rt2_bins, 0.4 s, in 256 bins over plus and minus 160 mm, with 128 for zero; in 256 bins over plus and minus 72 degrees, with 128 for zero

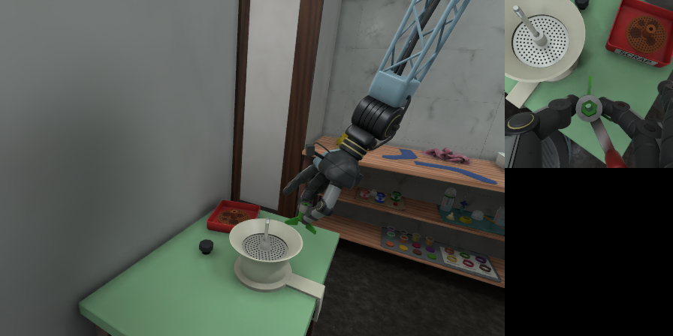R 582 126 905, 27 39 -88, 83 -56 0, 19, tips 0 -23 175, 30 100 175, 0 19 177, -30 98 175. Base. Camera 220 613 1216, 73 -60 -33, -62 -78 6

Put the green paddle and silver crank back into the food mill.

0 125 167 177 126 129 148 249 128 128 128 128 128 128 128 128 128 128 125 129 128 128 128
